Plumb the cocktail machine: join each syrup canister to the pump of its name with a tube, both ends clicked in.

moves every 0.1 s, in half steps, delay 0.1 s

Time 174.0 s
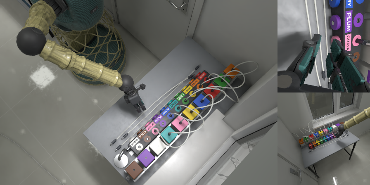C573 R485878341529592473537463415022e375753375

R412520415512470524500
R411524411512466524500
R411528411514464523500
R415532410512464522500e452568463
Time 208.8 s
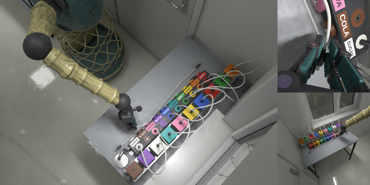C573 R479885321519589459498459409014e390750382

R518484516481524482500e584456580
R517488515484520483500e559472557
R515490516485518481500e526488525
R516490517484516477500e481508482
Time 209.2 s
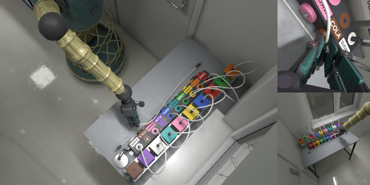C573 R483882325524579443477448418014e403743394

R522488518480516473500e446528446
R524488516478514468500e440540433
R528486521480512461500
R533484526479508454500
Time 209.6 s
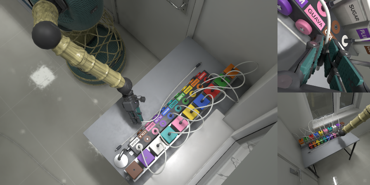C573 R488880328533565432459445428014e393750383

R536486526480504450500
R535490525483500447500
R536492524486498444500
R536492524489496445500e475586441
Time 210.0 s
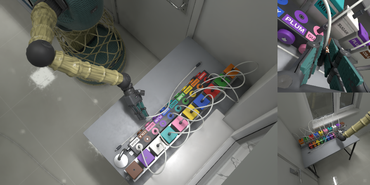C573 R496878334552540425439456434014e384766369

R536492524493494446500
R535496522496492446500
R536500518499492446500
R538502511503492448500
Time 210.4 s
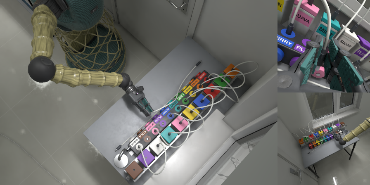C573 R504877339566515427429480432014e382784359

R540506501505494456500e498592466
R540508487504494466500
R548506463
R555504445500500494500
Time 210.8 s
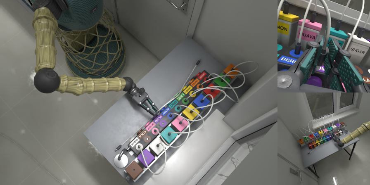C573 R515878335571500430430500429014e384799354

R550500448
R535502461
R516500479
R504500493
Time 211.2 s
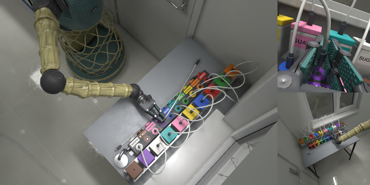C573 R521878328571500430430500429014e388801355

hold
hold
hold
hold
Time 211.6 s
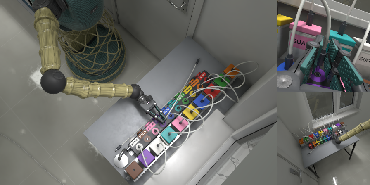C573 R521878328571500429429500429014e389801355

R497500500
hold
hold
R500500500
R499508499
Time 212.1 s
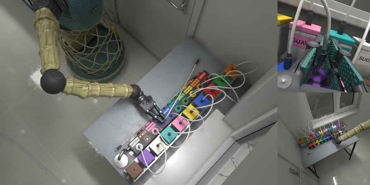C573 R521878328571500429429500429014e388801355

R496516496499500499500
R497520497
R499518499
R501516501
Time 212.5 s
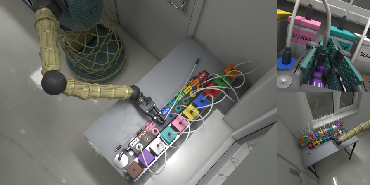C573 R520882328571499430430500429014e389804354

R500522500501500501500
R501528499504500504500
R500534497e510508502
R500536497504500504500
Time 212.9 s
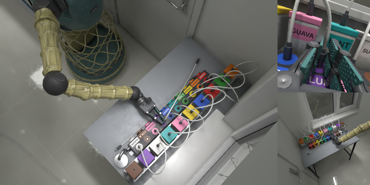C573 R521884328571499430430500429014e390805354

R501542499
R500536497
R500534497
R499516499506500503500
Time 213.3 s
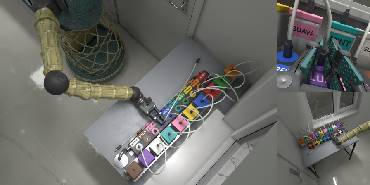C573 R521885328571498430430500429014e391806354

R499500499503500500500
R497496500
hold
R500496500500500500500
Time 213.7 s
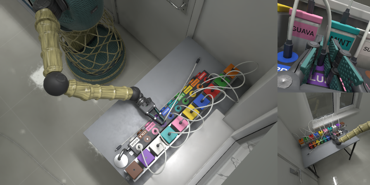C573 R521885327571499430430501429014e390806354

hold
R499496501500500500510
R499496501500500500508
hold
hold
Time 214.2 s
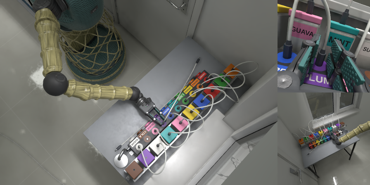C573 R520885327571499430430501429022e390806354

hold
R499500501
R496500504
R485500517
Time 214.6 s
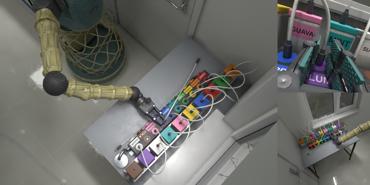C573 R520885328571499430430501429022e389806354

R472500529
R455500545e477490497
R447498561501500501500
R465492577514496503500
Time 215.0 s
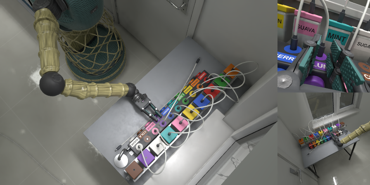C573 R511885337571500430430501429022e385804353

R492486587530490505500
R523486591541488508500
R544486590545488513500e508454514
R556488588548488515500e523444522
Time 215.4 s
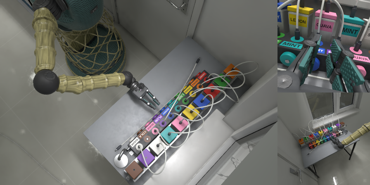C573 R514883355575522438435516426022e382796355

R557488584546490520500
R560490581547494524500
R562492577546500525500
R562492574542506527500
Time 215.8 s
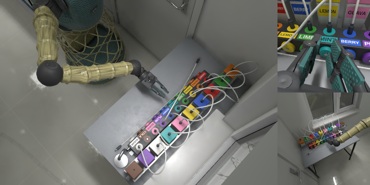C573 R527881372571552454433531432022e392783362

R559494571537510528500
R560494570537516528500
R562496568535522528500e589472559
R563498570533528526500
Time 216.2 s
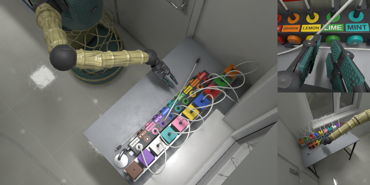C573 R540879387554576464420532449022e411772376

R565502571532532525500
R567502571530536523500
R567504571529538522500
R569508570526540519500
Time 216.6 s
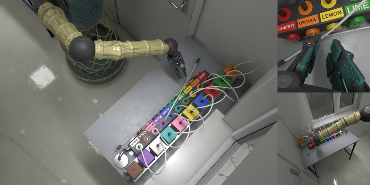C573 R556880405528592473405524483022e432777387

R567510568525542515500
R569514570524544513500
R570520566525544512500
R568532560525544509500
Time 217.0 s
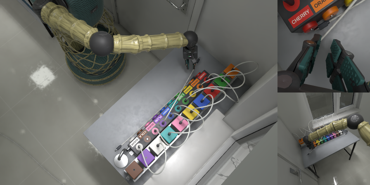C573 R569883418513598483402515514022e451788399

R564544556524544508500
R548548542520538506500
R532548525516532502500
R514534509510520499500
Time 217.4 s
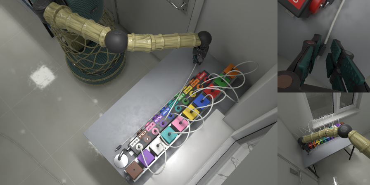C573 R580893427505600496410506543022e463803408

hold
R500500500500500500500
hold
hold
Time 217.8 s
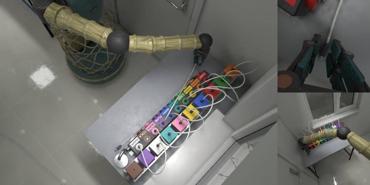C573 R581894427505600497412505546022e463805408

R493524501500504500500
R487544507501508499500
R491548505
R499536501500502500500
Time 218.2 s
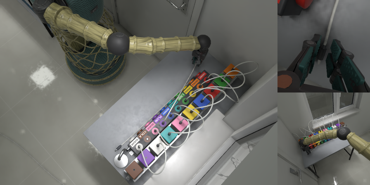C573 R579901428505600498413505549022e463808407

R500522500
R501512501
R500504500
hold
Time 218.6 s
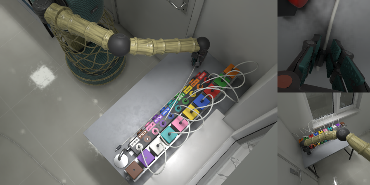C573 R579905428505600498413505550022e464810408

R500500500500500500478
hold
hold
hold
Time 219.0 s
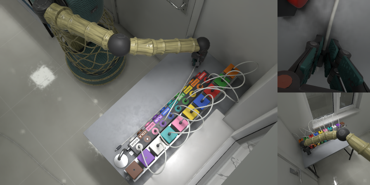C573 R579905428505600498413505550014e464810408

hold
hold
R487472495
R472444485499498501500
R452426463494488505500
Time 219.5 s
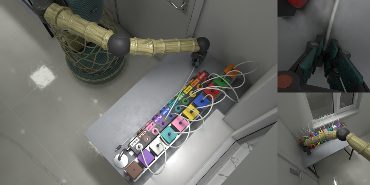C573 R578902427505600497413505549014e461805405

R434426447488476511500
R423432433483468516500
R419440426480464519500
R417446421478460518500
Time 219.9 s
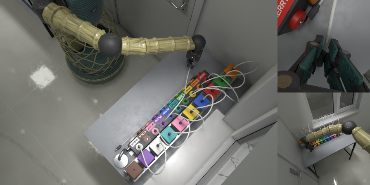C573 R563887415498599488405502532014e450791398

R419452417476460515500
R419458414476460512500
R419460414473460509500
R419462411472462505500
